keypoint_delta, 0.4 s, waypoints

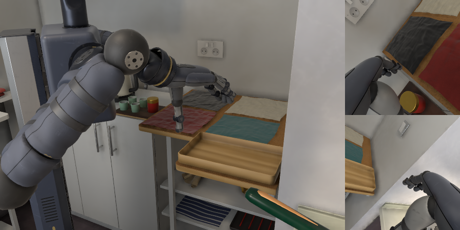R 51 248 632, 28 94 19, 78 -34 53, 96, tips 15 -12 123, 21 106 124, 4 106 125, -13 107 122, -28 104 102. L -90 434 1466, 0 100 0, -78 0 -63, 96, tips 15 12 123, 21 -106 124, 4 -106 125, -13 -107 122, -28 -104 102. Base. Camera 1421, -1 37 93, 100 3 0

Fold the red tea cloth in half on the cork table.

R503500502500500500499500502 L525500487499500507499501493t500500500i500500500m500500500r500500500l501500500 B500500531
